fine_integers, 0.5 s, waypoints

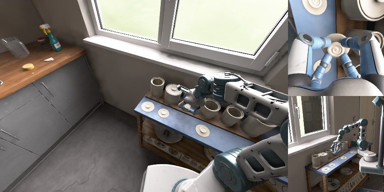R 491 22 896, 31 7 -95, 47 -88 9, 37, tips 0 -28 156, 27 0 156, 0 27 155, -28 0 156. Base. Camera 17 180 1443, 66 15 -74, 22 -97 0
49099,2248,89564,29970,7653,5064,3670,0,-2835,15587,2748,0,15563,0,2734,15536,-2808,0,15571,0,0,0

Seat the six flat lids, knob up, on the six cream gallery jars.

55419,-49,93390,30192,7770,2497,2177,0,-2178,15396,1689,0,15155,0,1666,15125,-1735,0,15165,0,0,2
